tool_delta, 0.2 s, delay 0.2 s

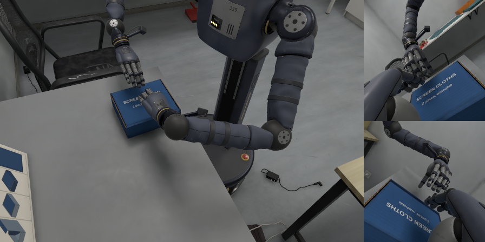R -133 729 799, 20 88 -42, 38 -47 -80, 96, tips 15 -12 123, 21 105 124, 4 106 125, -13 106 122, -28 102 103. L -50 715 636, -21 88 42, 40 47 -79, 96, tips 15 11 123, 21 -103 125, 4 -106 125, -13 -102 121, -28 -103 103. Base. Camera 1633, 4 77 64, 100 -6 0

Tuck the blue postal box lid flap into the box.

R500506453500500500500t500500500i500500500m500500500r500500500l500502499 L499498455t500500500i500497500m500499500r500495500l500499499 B500500500
